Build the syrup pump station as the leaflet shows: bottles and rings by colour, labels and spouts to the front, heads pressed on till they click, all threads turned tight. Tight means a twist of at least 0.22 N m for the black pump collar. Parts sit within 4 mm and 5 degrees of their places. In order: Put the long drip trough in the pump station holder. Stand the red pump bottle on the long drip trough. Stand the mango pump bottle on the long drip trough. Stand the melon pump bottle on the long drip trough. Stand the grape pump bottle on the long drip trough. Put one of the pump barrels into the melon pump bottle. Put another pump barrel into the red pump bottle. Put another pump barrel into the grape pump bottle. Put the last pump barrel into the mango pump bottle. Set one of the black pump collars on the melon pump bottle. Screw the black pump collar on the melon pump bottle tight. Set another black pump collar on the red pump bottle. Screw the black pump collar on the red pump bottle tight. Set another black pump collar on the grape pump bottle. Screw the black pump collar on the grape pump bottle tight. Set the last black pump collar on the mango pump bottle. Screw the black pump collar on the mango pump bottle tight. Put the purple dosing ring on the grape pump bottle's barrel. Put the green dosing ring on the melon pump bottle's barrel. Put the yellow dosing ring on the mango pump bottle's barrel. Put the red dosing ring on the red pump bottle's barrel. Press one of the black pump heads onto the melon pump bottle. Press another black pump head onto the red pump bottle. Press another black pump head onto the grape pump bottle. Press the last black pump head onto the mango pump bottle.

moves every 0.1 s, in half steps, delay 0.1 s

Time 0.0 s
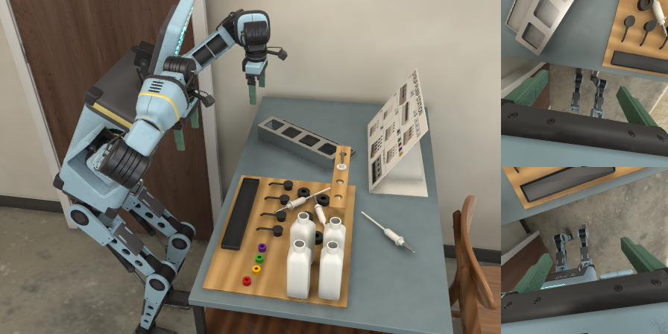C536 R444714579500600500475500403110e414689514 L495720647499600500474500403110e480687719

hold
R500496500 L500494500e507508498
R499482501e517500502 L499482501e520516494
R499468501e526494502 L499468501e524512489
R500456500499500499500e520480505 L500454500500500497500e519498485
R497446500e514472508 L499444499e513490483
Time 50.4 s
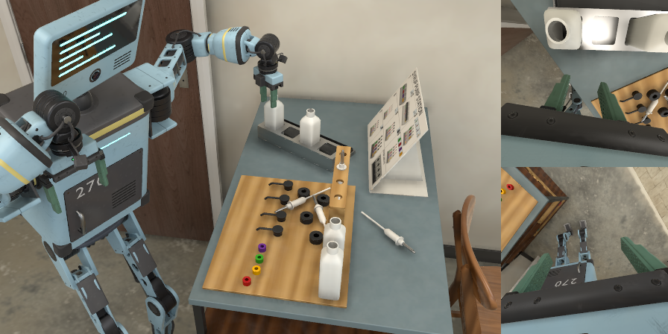C536 R397684479501600500434501425110e345667436 L503741670500600499558499419045e430692689

hold
hold
hold
hold
hold
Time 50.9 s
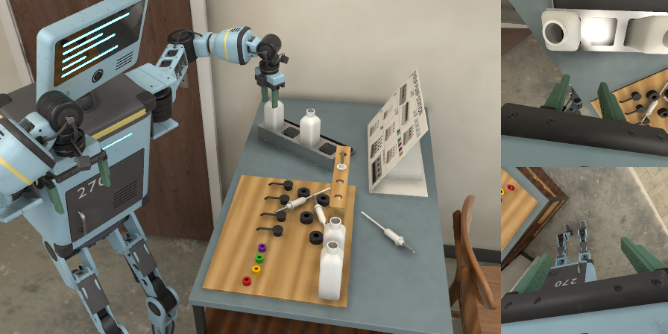C536 R399684479500600500434500425110e346667436 L505742669500600500558500419045e431692688

hold
hold
L499498499500500500509
L504498484500502500500
L510500466500504500500
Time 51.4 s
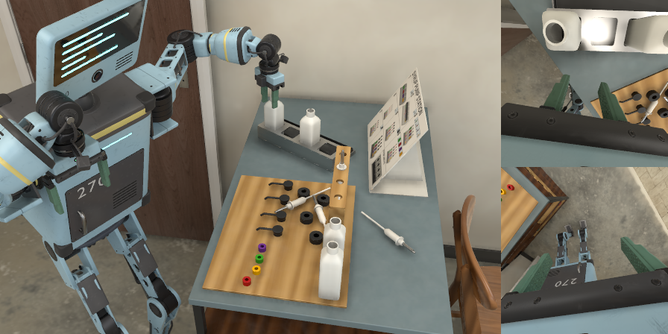C536 R399685479500600500434500425110e346667436 L506742669499600500558500419054e431692688

L519498438500506500500
L524496416500508500500
L527496403500510500500e562506486
L529496401500510500500e569512482
L530496400500510500500e574510476
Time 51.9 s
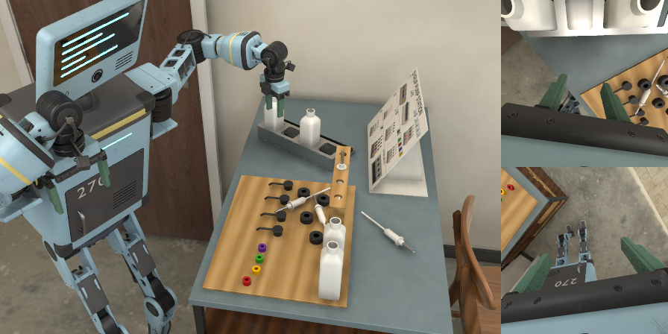C536 R399685479500600500434500425110e346667436 L510741651499600500553500415054e442692686

L529496401500510500500e577510470
L527496400499510499500
L529496398499510499500
L529496401500510500500
L529496401500510500500
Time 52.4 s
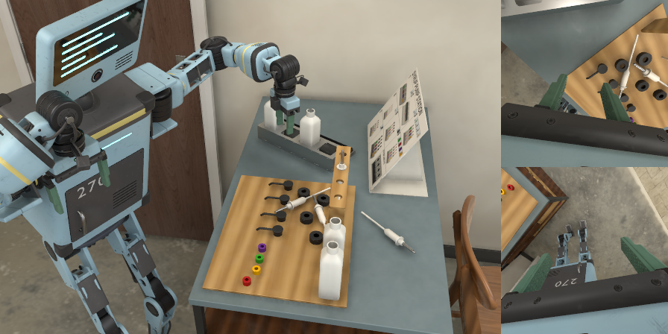C536 R399685479500600500434500425110e346667436 L518740623500600500545500410054e463695677

L530496400499510499500
L529496401499510499500
L527496400500510500500
L527496400500510500500
L529496398499510499500
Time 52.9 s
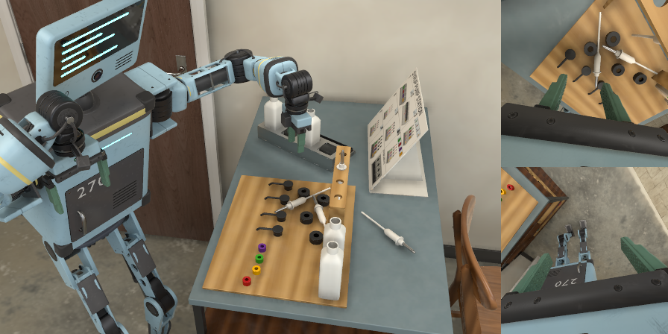C536 R399684479500600500434500425110e346667436 L525739595499600500536500407054e483699659

L527496400500510500500e553508413
L529496401500510500500e548500410
L529494401499510499500
L527494400499510499500
L527496400500510500500
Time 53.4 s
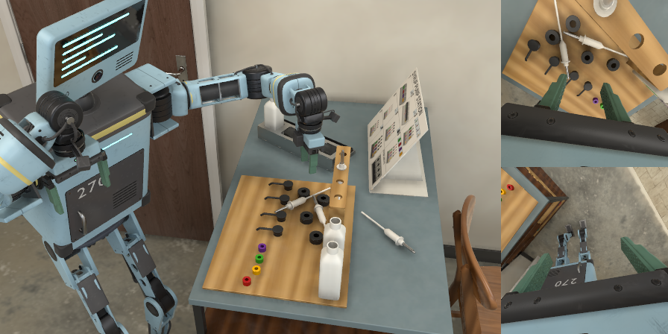C536 R399685479500600500434500425110e346667436 L532738567499600500527500404054e497701634

L529498401501510499500
L527496400500510497500
L527496400499510499500
L529496401499510499500
L528496406499510499500
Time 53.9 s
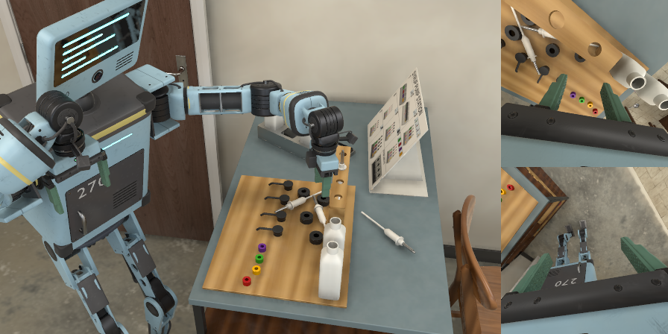C536 R399684479500600500434500425110e346667436 L539737539499600500517500402054e502700604

L525496411499510499500
L519498430500508500500
L512500454
L509500478500502497500
hold
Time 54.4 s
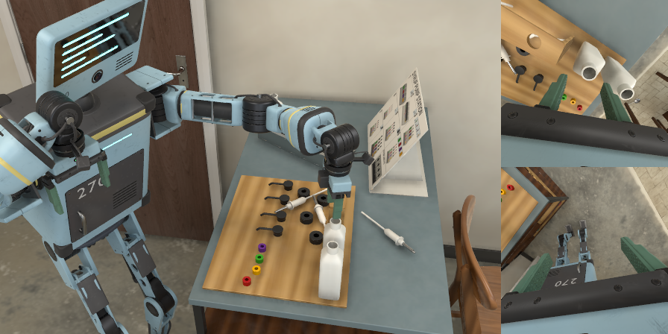C536 R399685479500600500434500425110e346667436 L544736518499600500510500401054e496695576

hold
hold
hold
hold
L503512497499500501500
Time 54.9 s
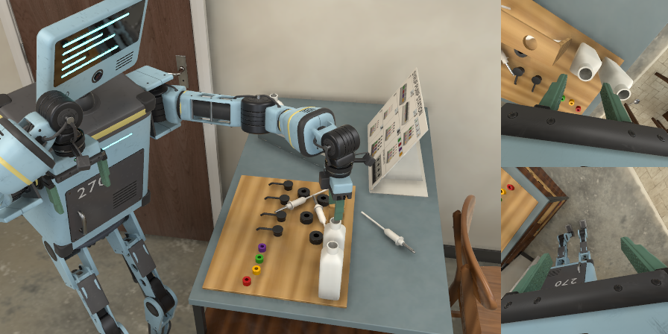C536 R399685479500600500434500425110e346667436 L545736517500600500509500400054e496694576

L506528497
L504544498
L501550499
L500542500
L500526500
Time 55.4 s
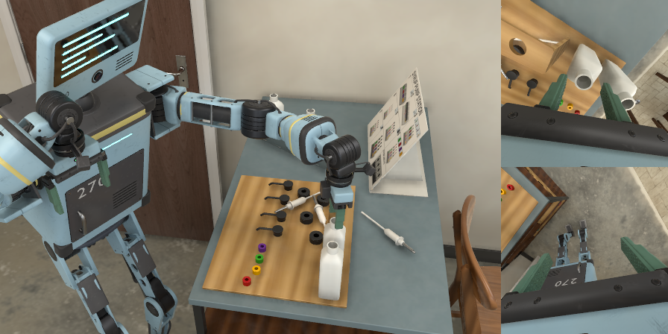C536 R399685479500600500434500425110e346667436 L545744517500600500509500400054e496699575

L500512500
hold
hold
L500500500500500500460
L500500500500500500460
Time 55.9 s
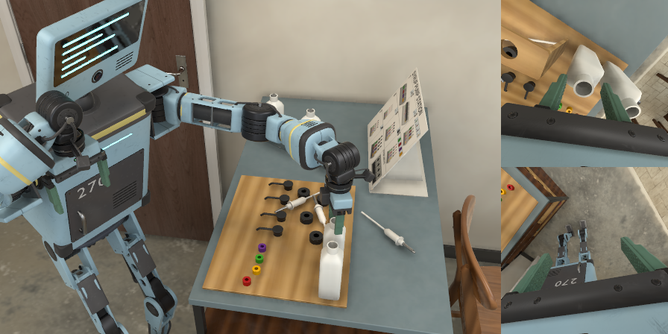C536 R399685479500600500434500425110e346667436 L545748517500600500509500400054e496700576

L500500500500500500460
L500500500500500500464
hold
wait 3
L500484500
L499466501
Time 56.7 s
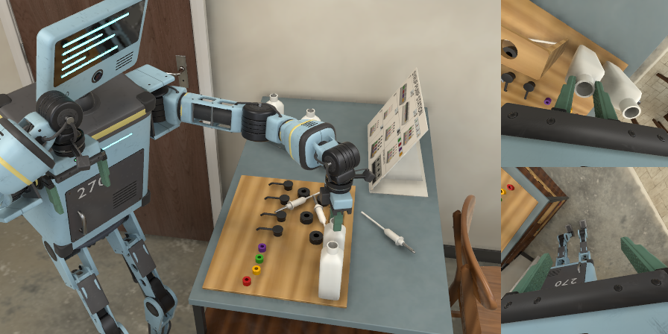C536 R399685479500600500434500425110e346667436 L545748517500600500509500400028e496700576

L487460502499488501500
L473464505500476503500
L468472508499470504500
L466482510499466504500
L468492511499464504500
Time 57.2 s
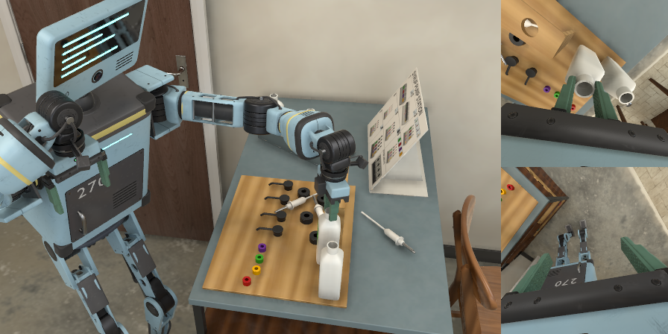C536 R399685479500600500434500425110e346667436 L541739518498600499524499403028e498698581

L469494512499464504500
L471494514499462504500
L474494517499462504500
L475496521497464503500
L478496523499464501500
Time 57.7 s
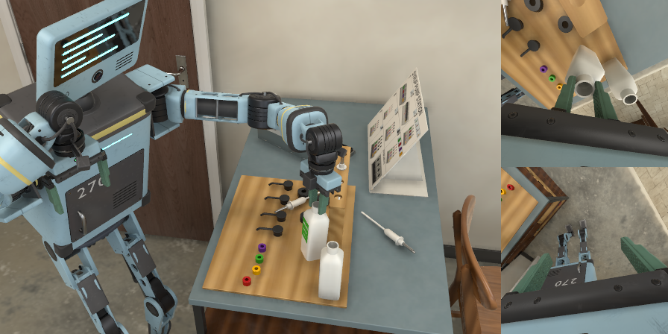C536 R399685479500600500434500425110e346667436 L532737522496600497557500418028e500700590

L484496526499464501500
L487496529499464501500
L490496532499464501500
L494494536501464501500
L497494538501464501500
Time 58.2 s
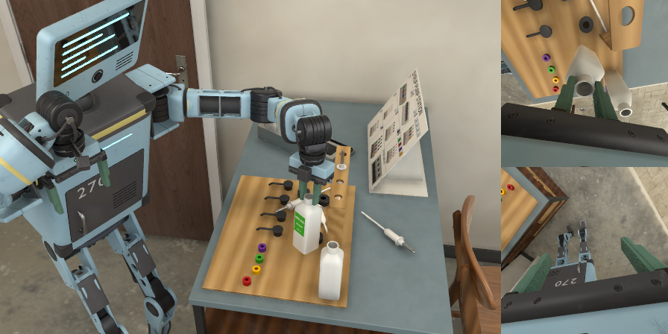C536 R399685479500600500434500425110e346667436 L528736529496600494581499442028e502702602

L500496541500464500500
L500496544500464500500
L502494545501464499500
L506494546503464500500
L509496546501464501500
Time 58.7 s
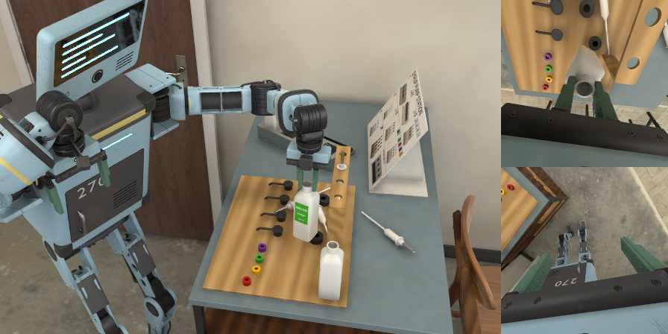C536 R399685479500600500434500425110e346667436 L528735541499600494596499474028e501702613

L509496546501464501500
L507494548503464500500
L507494548503464500500
L507496545503464500500
L507498545501464501500
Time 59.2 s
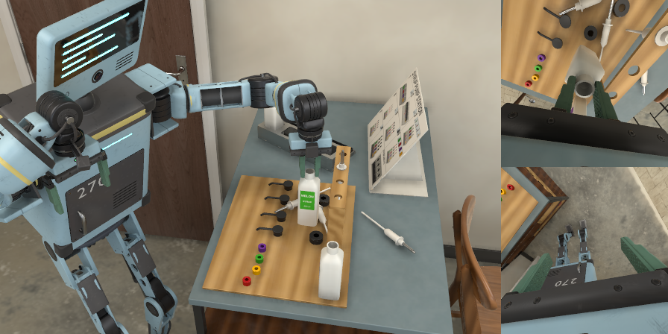C536 R399685479500600500434500425110e346667436 L531733554501600495600500509028e500702623

L507496545500464500500
L509496544500464500500
L507496542501464501500
L507496542501464501500
L509494544501464499500
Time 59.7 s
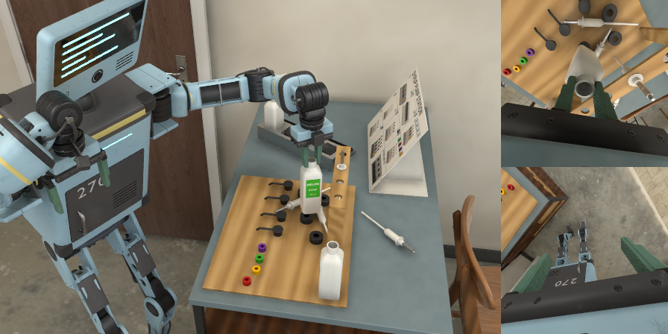C536 R399685479500600500434500425110e346667436 L533732566501600497591500542028e498702632

L509496544500464500500
L507496542501464501500
L507496542501464501500
L510496542501464501500
L510496542500464500500
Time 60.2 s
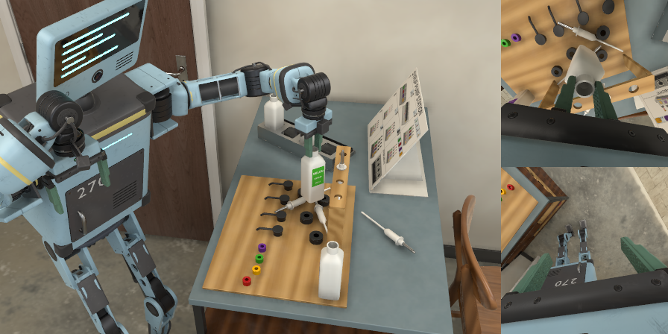C536 R399685479500600500434500425110e346667436 L536731578502600499570500571028e495701640

L509494544500464500500
L509494544500464500500
L510494545501464501500
L510496545501464501500
L512496543500464500500
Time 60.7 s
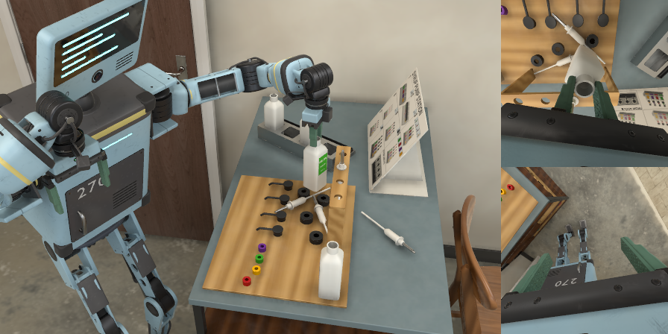C536 R399685479500600500434500425110e346667436 L539730590502600500542500591028e491700647

L512496543500464500500
L512494546500462500500
L512496546500464500500
L512496546501464501500
L513496545500464503500
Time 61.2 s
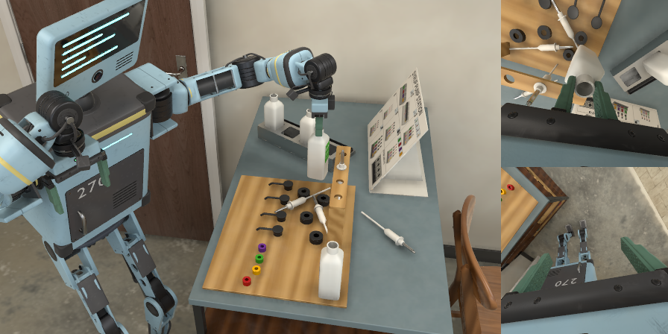C536 R399685479500600500434500425110e346667436 L542729602501600500507500600028e488699652

L513498545500464500500
L512500546500464500500
L513500548500464500500
L514500546500464500500
L514502546500464500500
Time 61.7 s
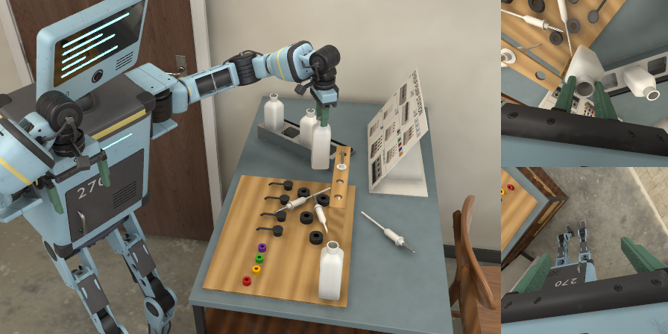C536 R399685479500600500434500425110e346667436 L546728615500600501473500596028e486699656

L514504546500464500500
L514504546500462500500
L514506546500464500500
L514506546500464500500
L514506546500464500500
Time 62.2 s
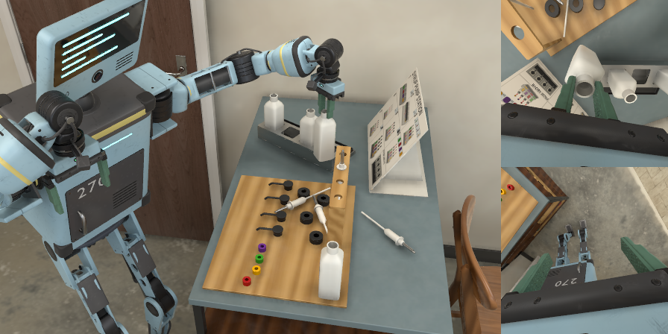C536 R399685479500600500434500425110e346667436 L551730628500600500441500581028e484698658

L514508546501464499500
L514508546501464499500
L514508546500464500500
L514510541500468500500
L511508532500476500500
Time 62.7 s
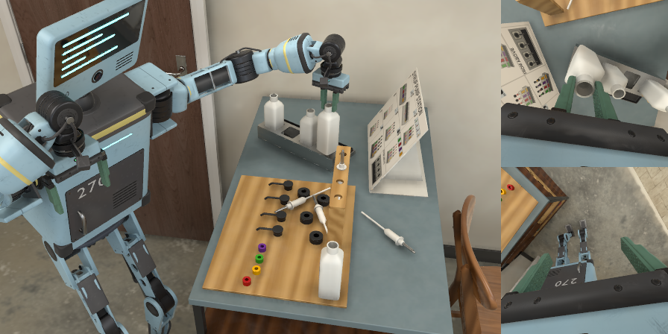C536 R399685479500600500434500425110e346667436 L555732641500600500417500555028e483698659

L505504518500486500500
hold
hold
hold
L503508500501498501500
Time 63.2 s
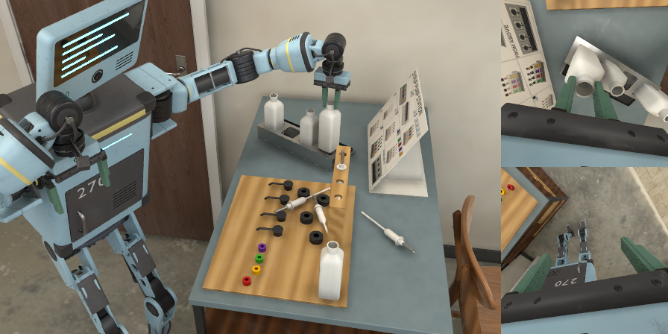C536 R399685479500600500434500425110e346667436 L557733645500600500411500545028e483698659

L504516501
L503518500503498500500
L500516500
L499510501
hold
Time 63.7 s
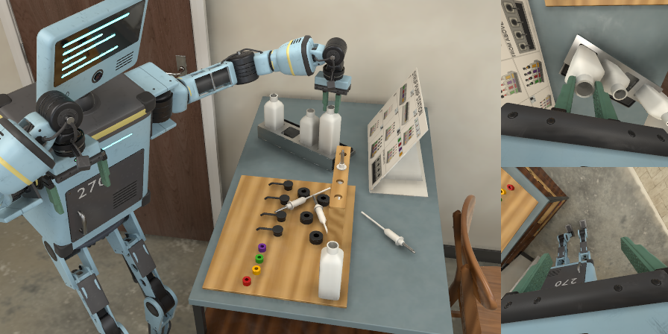C536 R399685479500600500434500425110e346667436 L557737646500600502410499543028e483699659

hold
hold
L501510499
L500524500
L500540500
L500546500
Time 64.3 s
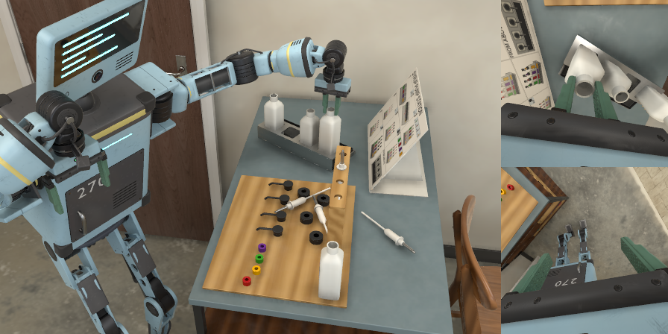C536 R399685479500600500434500425110e346667436 L557740646500600502410499543028e483699659

L500538500
L500524500
L500512500
hold
hold
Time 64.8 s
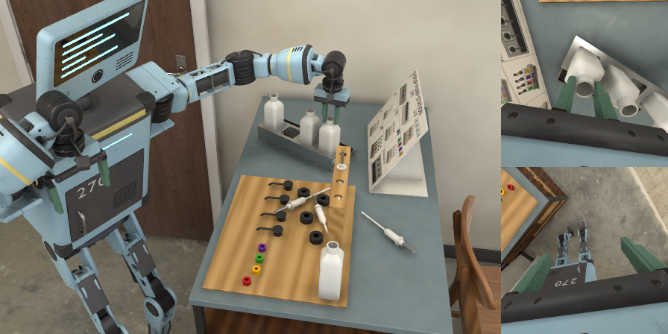C536 R399684479500600500434500425110e346667436 L557748646500600502410499543028e482700660

hold
L501502499499500501518
hold
L500500500
hold
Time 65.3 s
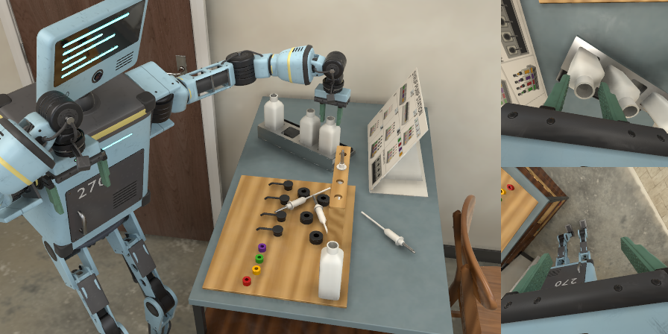C536 R399685479500600500434500425110e346667436 L557748646499600501410499543046e482700660

L500492500
L500478500
L498464493501502499500
L496458480501504499500
L488462457503508500509
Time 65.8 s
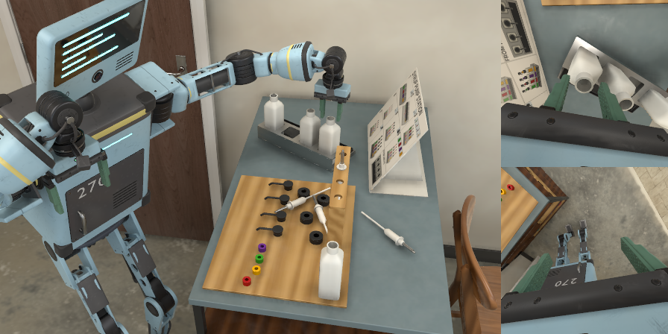C536 R399685479500600500434500425110e346667436 L557743644500600502410499544046e482700660

L482472429504516498500
L480484410506520497500
L477492405504520498500e511498488
L475496403504520498500e512498484
L477494402503520497500e519500477
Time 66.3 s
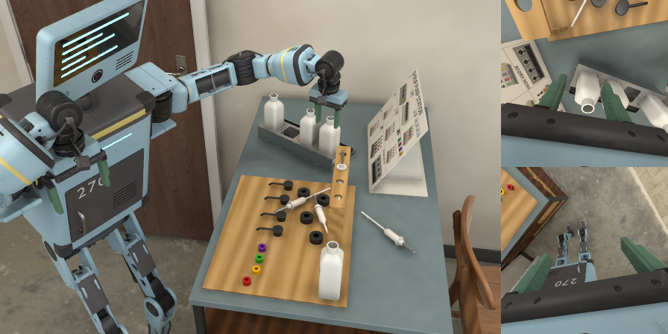C536 R399684479500600500434500425110e346667436 L551737623502600506418499558055e484699658

L477498402503520497500
L479496402503520497500
L481494403504518496500
L482496402504518496500
L486498400503520497500
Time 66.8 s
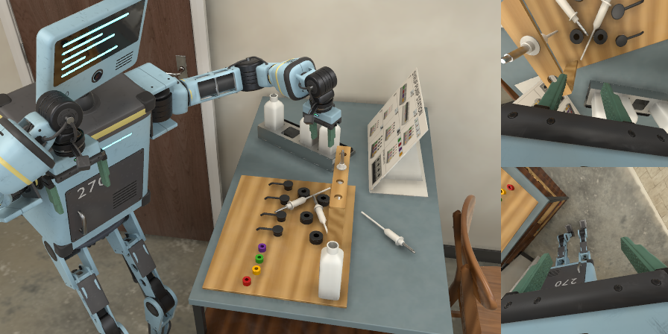C536 R399684479500600500434500425110e346667436 L544736596508599509431499572055e490700649

L489498400503520497500
L491500398503520497500
L493500398504520496500
L495500400503520494500
L496500398503520494500e520486426
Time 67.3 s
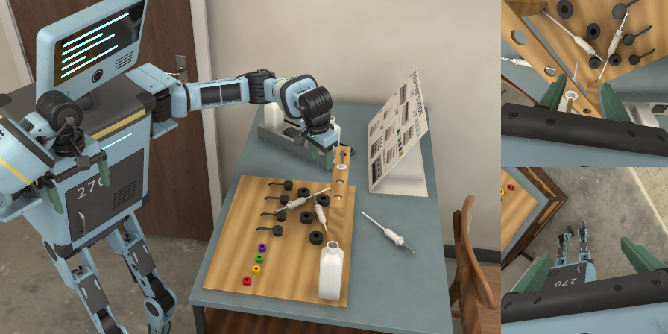C536 R399685479500600500434500425110e346667436 L541735568513599510446499584055e498702630

L496500398501520496500e516476424
L499498398501520496500
L499500398503520494500
L499504398503520494500
L499500398500518494500
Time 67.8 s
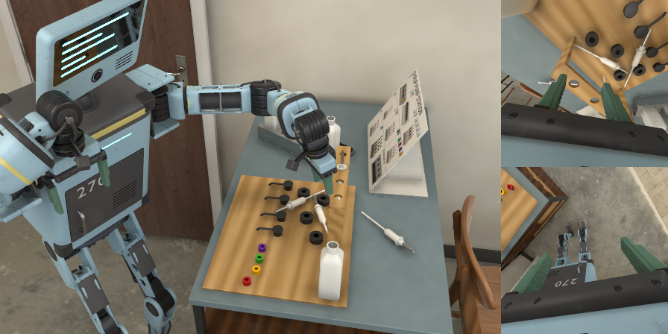C536 R399685479500600500434500425110e346667436 L540736539519598509463499593055e502699607

L499500398500518494500
L499500398501520493500
L498500397501520493500
L496500398501520493500
L498500402500518494500
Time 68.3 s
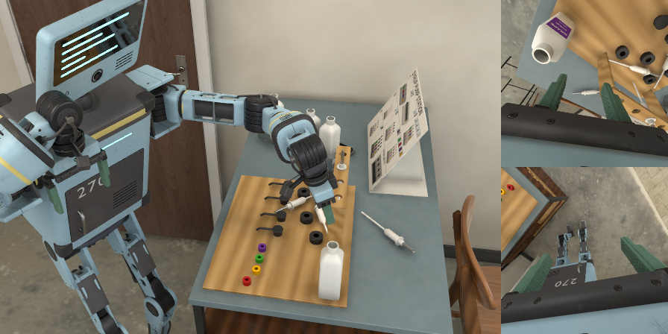C536 R399685479500600500434500425110e346667436 L539735511526596506480499598055e498697581

L500502418500516494500
L499502442498512496500
L500500467
hold
L501500499
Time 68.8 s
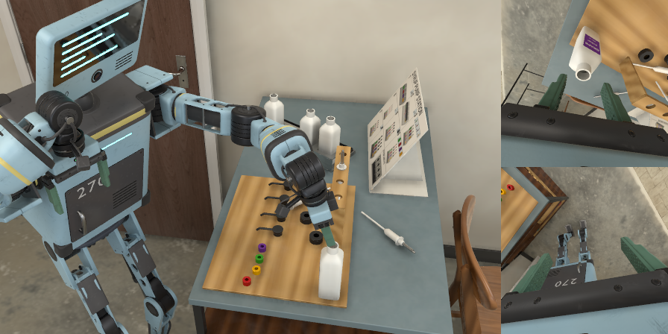C536 R399685479500600500434500425110e346667436 L538736494529596503491500600055e489695562

hold
hold
L504514498501500499500
L510530498
L513542498
L516546501
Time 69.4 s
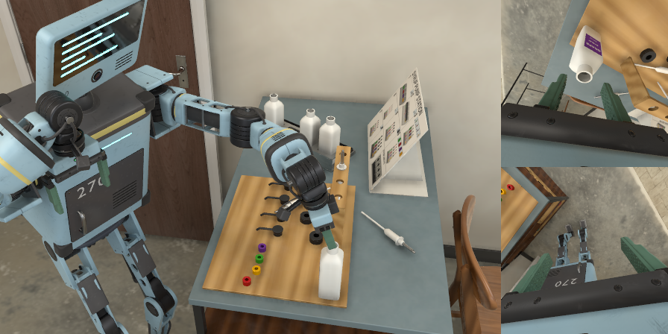C536 R399685479500600500434500425110e346667436 L539739494530595503491500600055e488696561

L513542501
L507528501
L504514501
hold
hold
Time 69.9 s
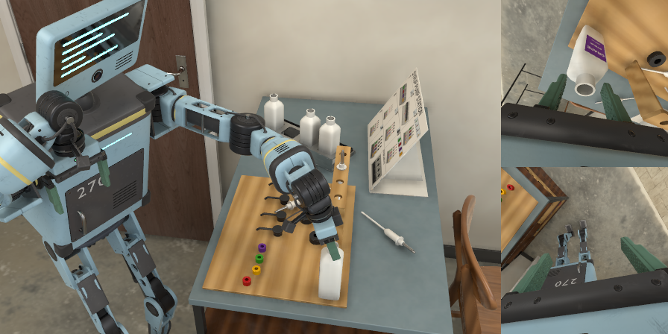C536 R399685479500600500434500425110e346667436 L542748494530595503491500600055e488700560

L499500499500500500460
L500500500500500500460
L500500500500500500460
L500500500500500500460
hold
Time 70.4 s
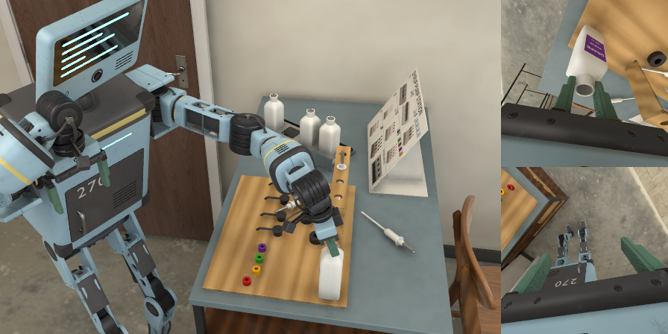C536 R399685479500600500434500425110e346667436 L542748494530595503491500600029e488700560

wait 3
L500482500
L497466503500502500500
L491458519500508500500
L483462539500516500500
L477470560499522501500
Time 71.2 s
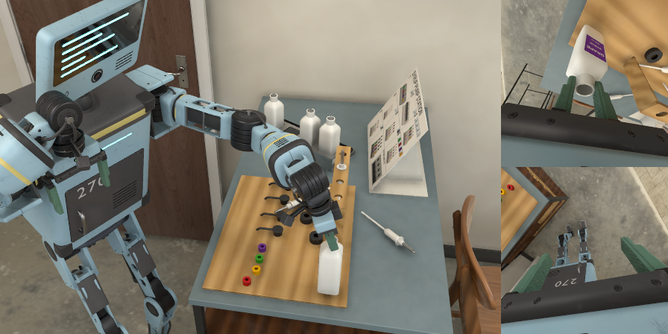C536 R399685479500600500434500425110e346667436 L541742496531595503494499600028e490698563

L470482573500526503500
L466490583500530503500
L464492592501534501500
L465492599501536501500
L468492602501538501500
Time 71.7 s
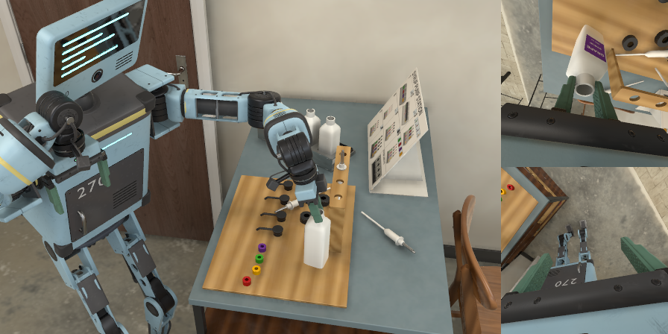C536 R399685479500600500434500425110e346667436 L533737516530595494520500598028e501699594

L473492603501538501500
L476492603501536501500
L478490603501536501500
L481490603501536501500
L483490604500536500500
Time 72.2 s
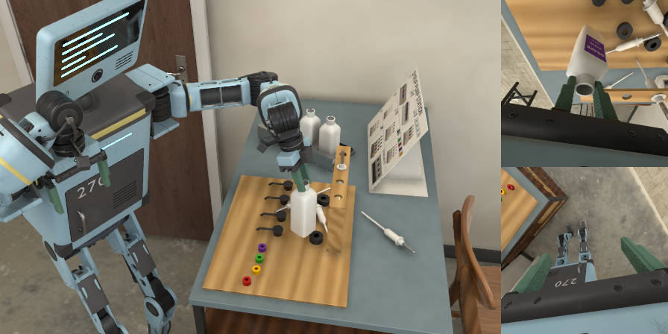C536 R399685479500600500434500425110e346667436 L526734544526596485552499585028e499700627

L484492605500534500500
L486494607500534500500
L484492605500534500500
L485494604501534501500
L485492604501536501500
